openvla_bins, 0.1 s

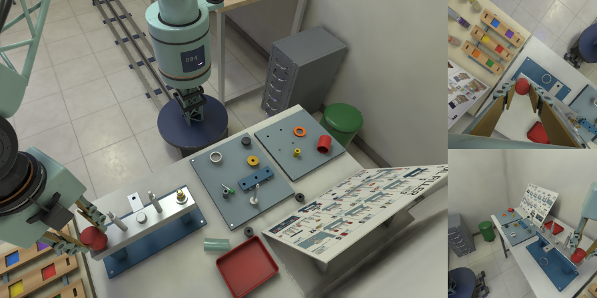R -296 185 562, 0 56 83, 52 -71 48, 40. Base. Camera 764, 0 -56 -83

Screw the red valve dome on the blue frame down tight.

128 128 128 128 145 154 47 128 128 128
